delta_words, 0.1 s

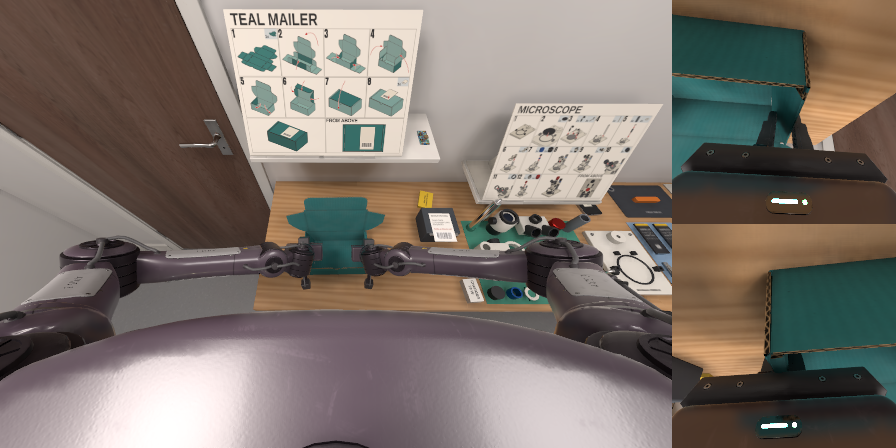R 105 751 333, -1 83 55, -100 0 -1, 9. L -99 717 327, -2 81 58, -100 -1 -3, 21. Base. Head 0 60. Camera 773, 0 87 50, 100 0 0

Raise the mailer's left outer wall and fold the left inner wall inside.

R down 7 away 1 tipaway 2 close 1 L left 4 down 16 tipnear 1 tipright 1 close 8 B500500500 E500500
